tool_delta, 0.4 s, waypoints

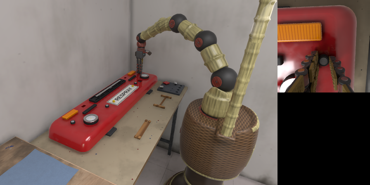R 32 552 1487, 0 100 0, 43 0 90, 21. Base. Camera 1471, 2 46 89, 100 -3 0

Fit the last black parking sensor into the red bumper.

R499499510500500500479 B500500500
